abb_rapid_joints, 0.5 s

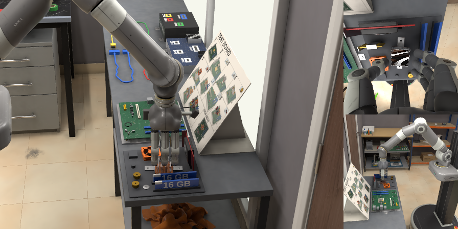R joints -11 41 -29 99 11 55 58, 617 -103 75, 0 0 -100, -19 -98 0, 62, tips 0 -43 176, 30 42 178, 0 42 178, -30 42 178. Torso joints 737. Camera 272 -1519 1106, 21 83 -52, 97 -23 3
MoveAbsJ [-11.2,40.5,-28.6,99.1,10.6,54.5,57.7], vmax, fine, tool0;
g_MoveTo 61.7;
Set_thumb [0.0,-43.4,175.5];
Set_index [30.3,41.5,177.8];
Set_middle [0.0,41.6,177.7];
Set_ring [-30.3,41.7,177.7];
Set_torso [736.8];

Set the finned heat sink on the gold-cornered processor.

MoveAbsJ [-10.5,43.1,-27.3,99.5,13.2,50.9,57.6], vmax, fine, tool0;
g_MoveTo 62.4;
Set_thumb [0.0,-43.5,175.1];
Set_index [30.3,41.9,177.7];
Set_middle [0.0,42.1,177.5];
Set_ring [-30.3,42.1,177.6];
